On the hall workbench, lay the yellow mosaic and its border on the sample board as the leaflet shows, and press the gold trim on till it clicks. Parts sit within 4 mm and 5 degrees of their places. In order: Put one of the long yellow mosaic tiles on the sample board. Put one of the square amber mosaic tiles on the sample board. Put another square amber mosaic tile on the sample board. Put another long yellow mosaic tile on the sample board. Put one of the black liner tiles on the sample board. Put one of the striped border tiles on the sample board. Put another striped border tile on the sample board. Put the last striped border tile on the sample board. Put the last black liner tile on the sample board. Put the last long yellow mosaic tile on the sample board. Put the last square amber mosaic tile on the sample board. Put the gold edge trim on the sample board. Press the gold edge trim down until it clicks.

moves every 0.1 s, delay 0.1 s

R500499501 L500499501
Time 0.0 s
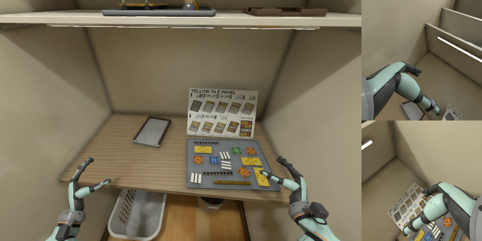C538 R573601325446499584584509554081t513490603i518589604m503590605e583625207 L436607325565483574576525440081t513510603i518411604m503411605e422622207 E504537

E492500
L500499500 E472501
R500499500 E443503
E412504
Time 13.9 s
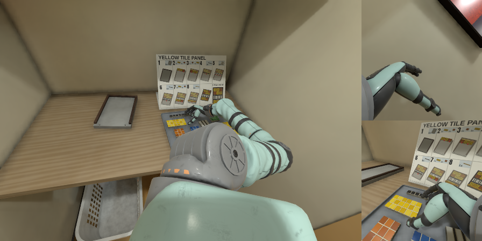C542 R523630402436575482472500596040t513503604i513575605m505537563e579589319 L412604180436483575571525566081t513510603i518411604m503411605e525616143 E422541

hold
hold
hold
R499498499
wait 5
R491501499
R483504498500499500500
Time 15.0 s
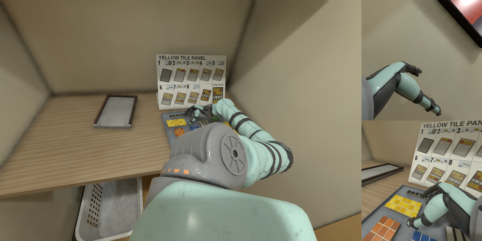C542 R523630402436575482473500596040t513503604i513575605m505537563e579589319 L412604180436483575571525566081t513510603i518411604m503411605e525616143 E422541

R480506498
R479506498
R480506499500500499500
R483506499
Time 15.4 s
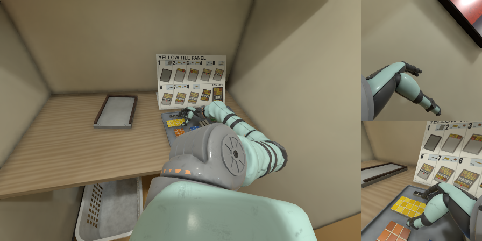C542 R514633402436575481472500596040t513503604i513575605m505537563e577591321 L412604180436483575571525566081t513510603i518411604m503411605e525616143 E422541

R489506498
R495506499
R498504499
hold
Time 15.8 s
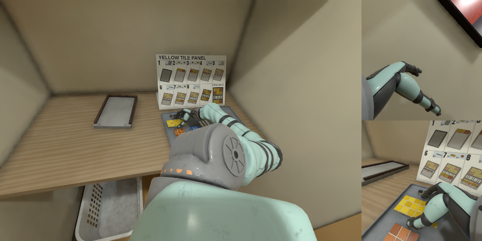C542 R510637402437575481472500596040t513503604i513575605m505537563e575593322 L412604180436483575571525566081t513510603i518411604m503411605e525616143 E422541

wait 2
R500499500
R500500500
R499501499
R499501499
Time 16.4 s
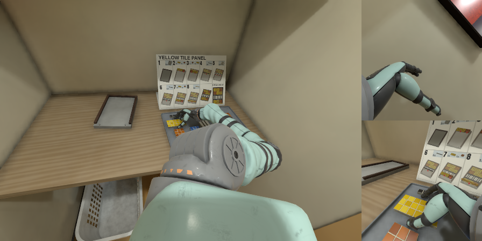C542 R510637402437575481472500596040t513503604i513575605m505537563e575593322 L412604180436483575571525566081t513510603i518411604m503411605e525616143 E422541

hold
R500500499
R499501499
R499502499t499500500
R499499500t498500500
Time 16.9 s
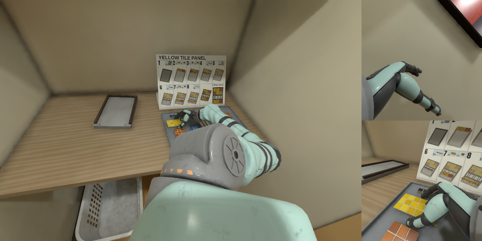C542 R510638402437575481472500596040t514503604i513576605m505537563e574594322 L412604180436483575571525566081t513510603i518411604m503411605e525616143 E422541

hold
hold
hold
R499499499t497500500
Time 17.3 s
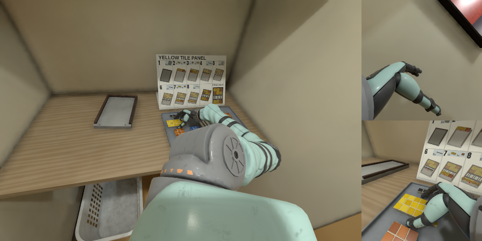C542 R510638402437575481472500596041t514503604i513576605m505537563e574594322 L412604180436483575571525566081t513510603i518411604m503411605e525616143 E422541

Ri499500501
Rt498501500i500496501
Rt499507500i500494500
R499499500500499500500t500510500i500490500
Rt500505500i500498500
Rt499509499i500492499m500500498
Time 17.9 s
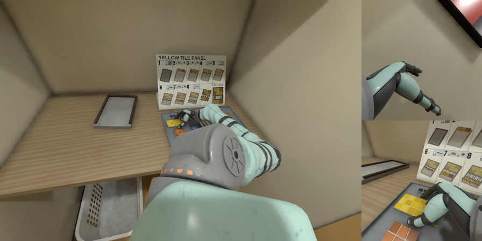C542 R510638402437575481472500596036t513505605i513572606m505537563e574594322 L412604180436483575571525566081t513510603i518411604m503411605e525616143 E422541

Rt500513499i501488499m500500497
R499499499
R498493499t500515498i501486498m500500497
R497485500
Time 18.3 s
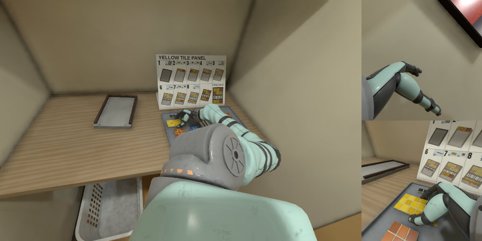C542 R510638401437575481471500596029t513511605i513568605m505537560e574594322 L412604180436483575571525566081t513510603i518411604m503411605e525616143 E422541

R484479505500501500500m500500497
R467476511500503500500
R457478515500503500500
R453482516500503500500t502514498i501486498m500500498
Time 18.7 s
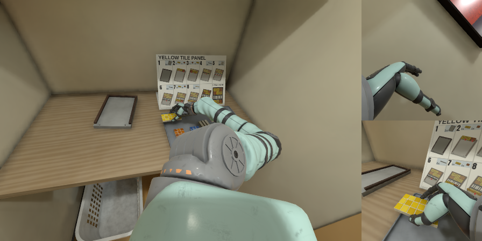C542 R500629405437575482474501596029t512511604i513568605m505537557e574588328 L412604180436483575570525566081t513510603i518411604m503411605e524616143 E422541

R452485517501503500500e478493531
R452488516501503500500m500500498e473499529
R451492516500504500500e468503528
R451495516500504500500m500501498
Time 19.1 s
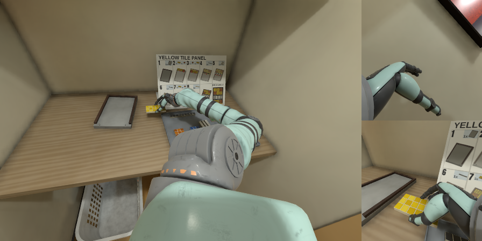C542 R479625413436575485478501597029t513511604i513568605m505537554e565585341 L412604180436483575571525566081t513510603i518411604m503411605e525616143 E422541

R451497517501504500500
R451498517501504500500
R451499516500504500500
R451500517500504500500
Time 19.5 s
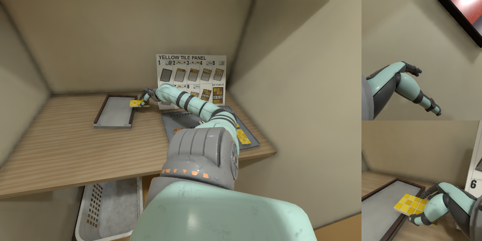C543 R458624421435575489483501599029t513511604i513568605m505538553e548587352 L412604180436483575571525566081t513510603i518411604m503411605e525616143 E422541

R452503517501503500500
R453508515501503500500
R456510514501504500500
R461509513
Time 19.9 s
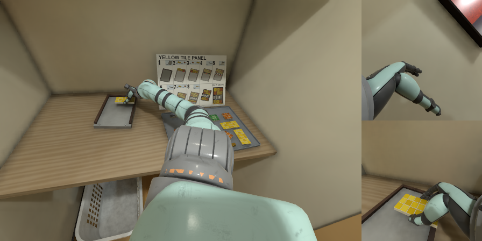C543 R437627429434575492488500599029t513511604i513568605m505538553e525591358 L412604180436483575571525566081t513510603i518411604m503411605e525616143 E422541

R470506509500502499500
R479503505500502499500
R489501502
hold
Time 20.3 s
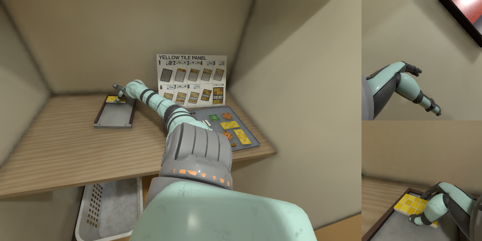C543 R425630433435575493491501600029t513511604i513568605m505538553e507591358 L412604180436483575571525566081t513510603i518411604m503411605e525616143 E422541

hold
hold
R500498499
hold
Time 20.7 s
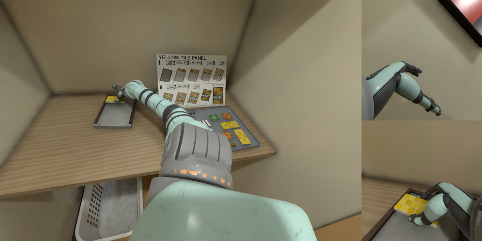C543 R424630433435575494491501600029t513511604i513568605m505538553e505591358 L412604180436483575571525566081t513510603i518411604m503411605e525616143 E422541

hold
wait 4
R502497498
R503497498
hold
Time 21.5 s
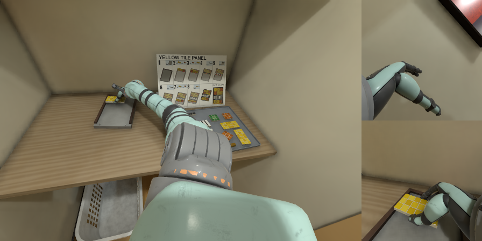C543 R424630433435575494491501600029t513511604i513568605m505538553e506591358 L412604180436483575571525566081t513510603i518411604m503411605e525616143 E422541

hold
hold
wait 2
R501498503501500501500
R502499507
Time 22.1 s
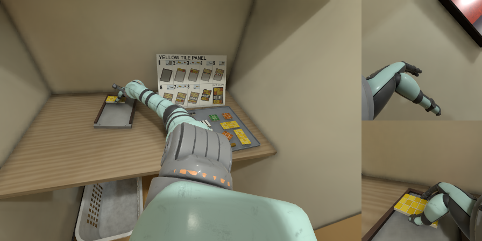C543 R425630433434575494491500600029t513511604i513568605m505538553e506592358 L412604180436483575571525566081t513510603i518411604m503411605e525616143 E422541

R501500505
R499502502
R498504500
R499505499
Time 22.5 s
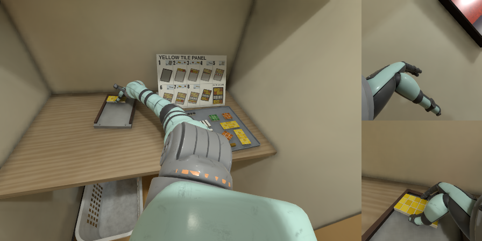C543 R425632435434575494491500600029t513511604i513568605m505538553e503591358 L412604180436483575571525566081t513510603i518411604m503411605e525616143 E422541

R498503498
R497501498
R497500499
R498499499
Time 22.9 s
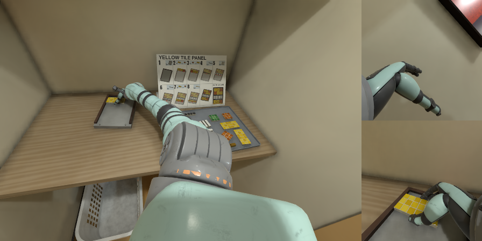C543 R423634435434575494491500600029t513511604i513568605m505538553e501591358 L412604180436483575571525566081t513510603i518411604m503411605e525616143 E422541

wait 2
Rt501507499i501493499
Rt501500500i500499500
Rt500499500i500501500
Rt500499500i500501500
Rt500498500i500502500
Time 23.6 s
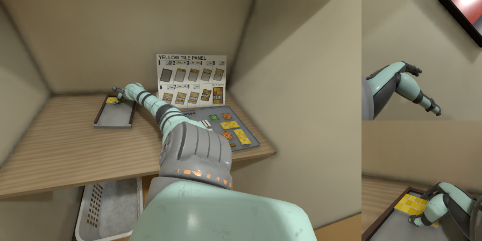C543 R423634436434575494491500600032t513509604i512569605m505538553e499591358 L412604180436483575571525566081t513510603i518411604m503411605e525616143 E422541

Rt500497500i500503500
Rt500494500i500506500m500499503
Rm500499506
Ri500503500m500499506
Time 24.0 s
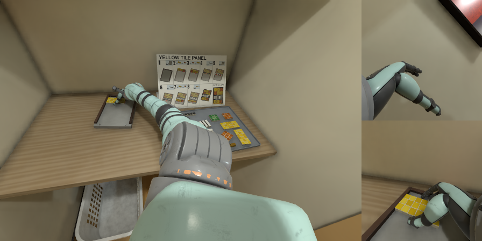C542 R423634436434575494491500600038t513505604i512574605m505537554e499591358 L412604180436483575571525566081t513510603i518411604m503411605e525616143 E422541

Rm500500505
R501496499504500501500m500500504
R501493498512500502500
R501493500513500501500
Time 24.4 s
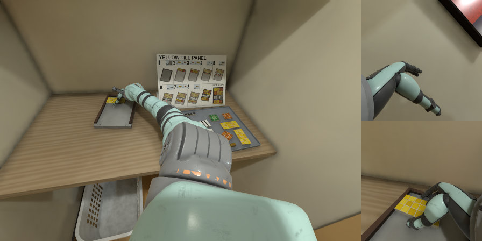C542 R423634436433575498491494599041t513502604i512576605m505536561e500592357 L412604180436483575571525566081t513510603i518411604m503411605e525616143 E422541

R500495503507500501500
R499497507
R499498511
R499498512t500501500
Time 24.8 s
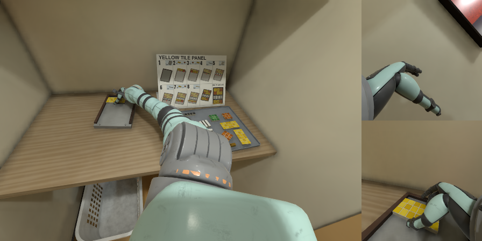C542 R422633438432574505491485598041t513502604i512576605m505536562e501593357 L412604180436483575571525566081t513510603i518411604m503411605e525616143 E422541

R500497510
R500497506
R501498503
hold
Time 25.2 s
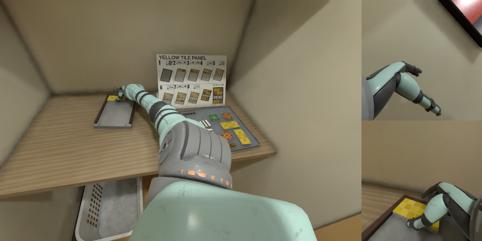C543 R422633442432574505491485598042t513502604i512576605m505536562e494588358 L412604180436483575571525566081t513510603i518411604m503411605e525616143 E422541

hold
Rt500502500
Rt499503501
hold
R503491498500501500500
R507483493t499504500
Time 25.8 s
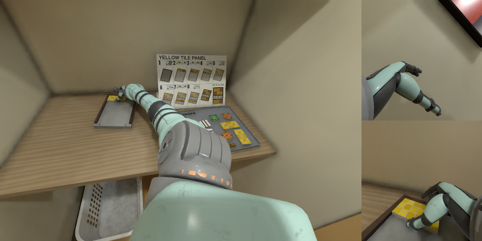C542 R422633443433574505491485599042t513501605i512576605m505536562e493588358 L412604180436483575571525566081t513510603i518411604m503411605e525616143 E422541

R518482485499502500500
R534488478499504501500t501500500
R544492473499506501500
R547493473498506501500t500498500
